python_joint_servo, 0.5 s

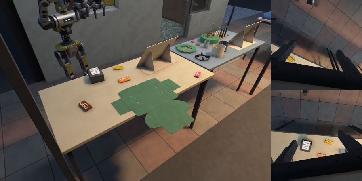R joints 142 11 -110 74 -40 98 -123, 401 -32 464, 0 0 -100, 0 100 0, 110. L joints -10 129 40 116 -45 93 -135, 313 254 399, 0 0 -100, 0 100 0, 110. Torso joints 473. Base. Camera 1743 -1024 881, -47 62 -62, 80 60 -1
right.servo_j([2.479, 0.197, -1.928, 1.294, -0.691, 1.713, -2.146])
right.gripper.move(0.110)
left.servo_j([-0.173, 2.248, 0.695, 2.023, -0.777, 1.623, -2.362])
left.gripper.move(0.110)
torso.move(0.473)
base.move(0.000, 0.000, 0.000)

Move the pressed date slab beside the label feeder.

right.servo_j([2.482, 0.197, -1.927, 1.298, -0.689, 1.714, -2.143])
left.servo_j([-0.168, 2.244, 0.694, 2.027, -0.777, 1.627, -2.361])
base.move(0.135, 0.013, 0.189)
